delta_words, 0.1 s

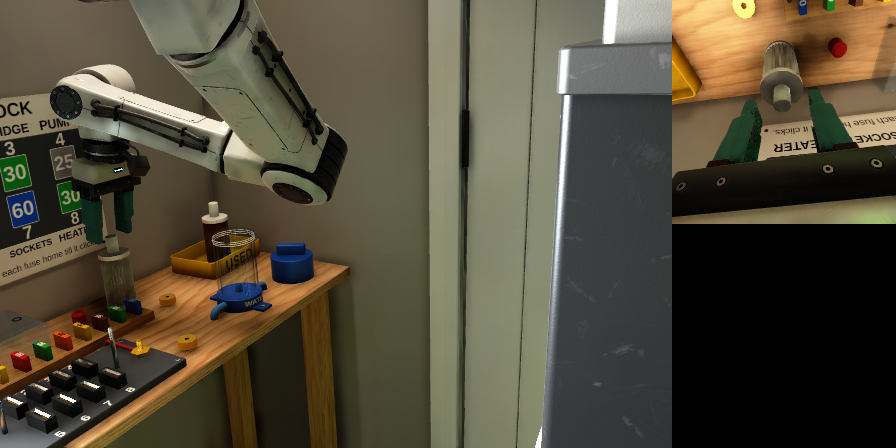R -385 270 911, -15 98 8, -47 0 -88, 50. Base. Camera 405, -2 29 96, 100 5 0

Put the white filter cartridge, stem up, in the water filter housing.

R down 15 away 1 tipaway 0 close 7 B500500500
